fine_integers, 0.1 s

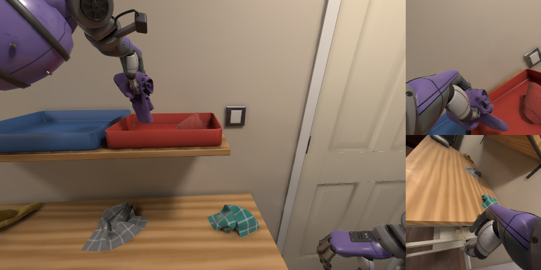R 441 -372 882, -1 0 -100, 58 82 0, 29, tips 15 25 124, 21 69 125, 4 69 125, -12 70 121. L 648 144 1329, 36 0 -93, -93 0 -36, 17, tips 15 -29 124, 21 -58 126, 4 -63 125, -13 -55 122. Base. Head -3 20. Camera 177 -5 1362, 94 -5 -34, -5 -100 0
44106,-37163,88210,-9505,-29888,16,2927,1538,2479,12397,2104,6901,12537,394,6909,12524,-1224,6953,12124,64810,14381,132883,-20202,20223,-3732,1701,1480,-2864,12435,2119,-5809,12561,361,-6322,12531,-1281,-5481,12197,0,0,0,-506,3491

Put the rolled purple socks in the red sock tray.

44085,-37132,88200,-9498,-29886,13,2941,1532,2461,12398,2106,6897,12539,387,6973,12518,-1222,6958,12121,67442,14346,132895,-20096,20112,-3933,1515,1490,-3066,12380,2099,-5658,12506,362,-6394,12547,-1279,-5519,12151,3,-2,0,-507,3498
